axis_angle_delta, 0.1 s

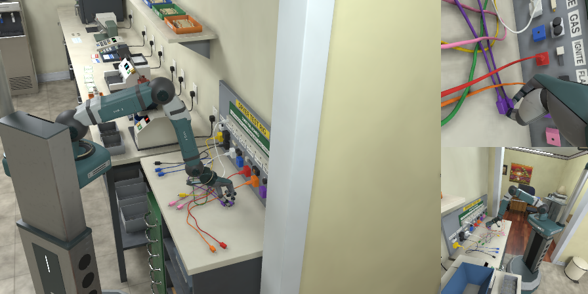R 444 -437 834, -12 -50 -86, 97 -23 0, 0, tips 14 36 123, 16 59 124, 6 44 66. Base. Camera -946 -1194 2007, 75 44 -50, 50 -86 0

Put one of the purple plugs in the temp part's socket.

position: -0.5 -1.3 0.0; rotation: -0.14 0.31 -0.94 0.8; gripper: 0.0; thumb: 0.3 2.2 -0.8; index: 0.4 -2.0 -0.8; middle: 0.0 0.0 -0.3
base: 0.0 0.0 0.0
